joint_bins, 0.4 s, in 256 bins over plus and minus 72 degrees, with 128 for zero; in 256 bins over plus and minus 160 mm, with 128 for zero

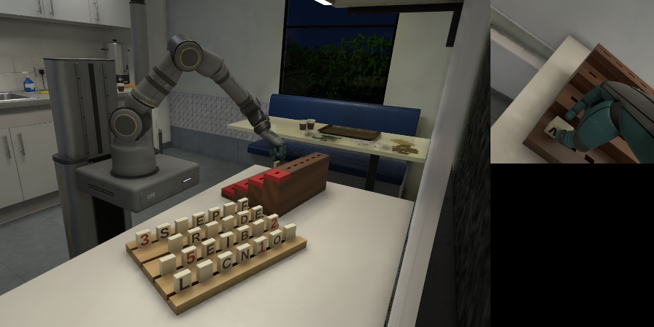R joints -32 32 32 103 -72 50 121, 383 376 921, 3 16 -99, 98 -18 0, 10, tips 12 24 104, 13 55 105, 6 37 60. Torso joints 551. Base. Camera 842 -627 1274, -48 81 -32, 85 52 4

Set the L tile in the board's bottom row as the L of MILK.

155 112 138 133 151 121 96 32 128 128 128 128 128 128 128 128 128 128 128 128 128
